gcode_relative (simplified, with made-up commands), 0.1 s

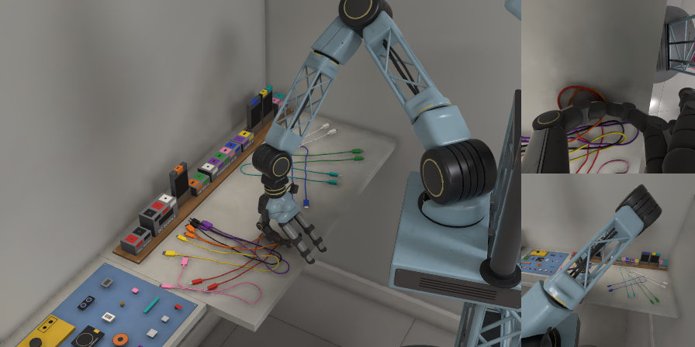R 502 -73 829, -13 8 -99, -92 35 15, 0, tips 0 -14 156, 30 118 162, 0 5 160, -30 119 162. Base. Camera 116 1435 2290, 22 -76 -61, -96 -27 -2

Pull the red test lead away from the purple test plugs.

G91 G1 X-6.2 Y-4.6 Z0.2 A0.0 B0.0 C1.5 S0.0
M100 (index) 0.0 -2.2 1.8
M100 (middle) 0.0 -0.9 0.5
M100 (ring) 0.0 -2.1 1.8
